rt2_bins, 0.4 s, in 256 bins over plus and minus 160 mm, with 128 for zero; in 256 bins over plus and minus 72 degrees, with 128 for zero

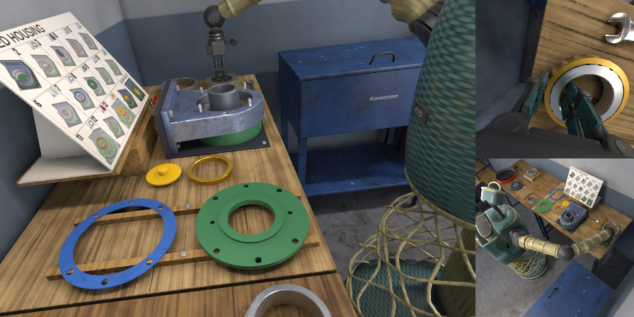R 728 -680 880, 0 0 -100, -19 98 0, 34. Base. Camera 481 559 1266, 14 -82 -55, -99 -11 -9

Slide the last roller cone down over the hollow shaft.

0 122 153 160 129 128 128 255 128 128 128
